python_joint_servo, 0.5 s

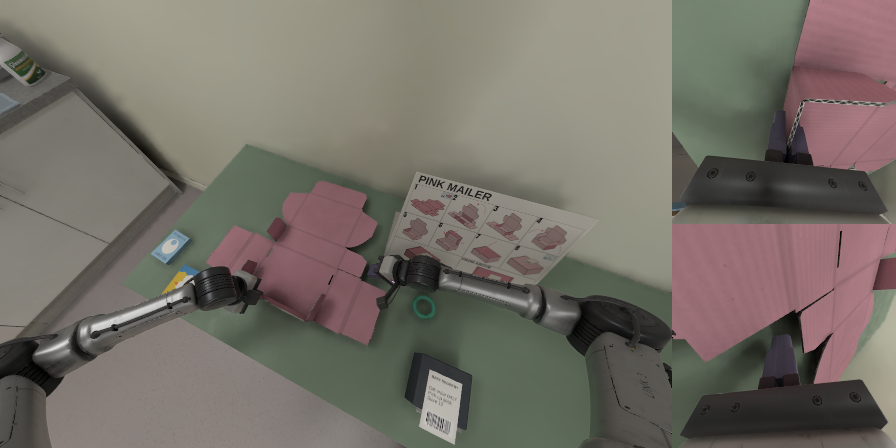R joints 49 49 -88 114 49 -35 96, 423 -117 32, 27 58 -77, 32 70 64, 0. L joints 33 59 -67 128 49 -74 -49, 351 232 51, 13 -16 -98, 90 -40 18, 2. Torso joints 362. Base. Head 0 62. Camera 224 0 712, 47 0 -88, 0 -100 0
right.servo_j([0.853, 0.859, -1.531, 1.989, 0.853, -0.619, 1.674])
right.gripper.move(0.000)
left.servo_j([0.581, 1.034, -1.163, 2.240, 0.862, -1.292, -0.858])
left.gripper.move(0.002)
torso.move(0.362)
base.move(0.000, 0.000, 0.000)
head.move(0.002, 1.081)

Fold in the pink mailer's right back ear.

right.servo_j([0.897, 0.716, -1.504, 1.937, 0.846, -0.713, 1.740])
left.servo_j([0.583, 1.010, -1.182, 2.246, 0.807, -1.342, -0.833])
left.gripper.move(0.000)
head.move(0.005, 1.080)
